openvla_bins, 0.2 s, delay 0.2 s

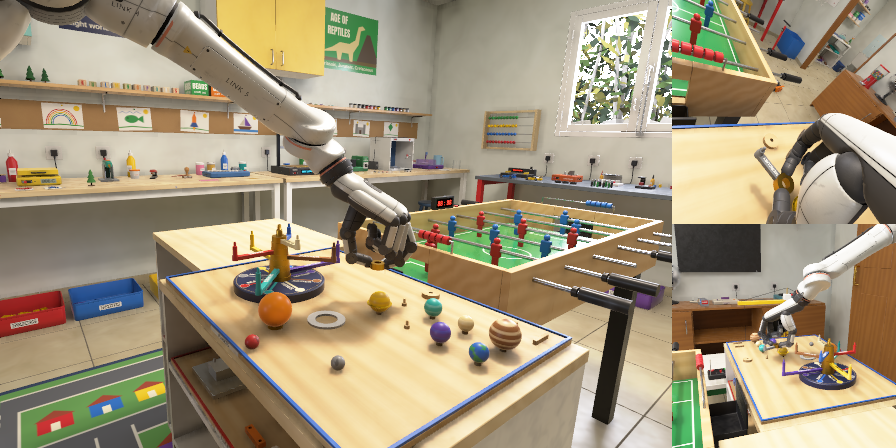R 80 89 789, -2 98 21, 99 6 -15, 7, tips 24 46 154, 27 88 156, 9 62 93, -14 58 82, -30 58 75. Base. Camera 1101, 2 -98 -21

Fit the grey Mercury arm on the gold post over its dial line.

125 120 136 129 91 119 0 128 128 128 128 128 128 128 129 128 128 128 127 128 128 128 128 128 128
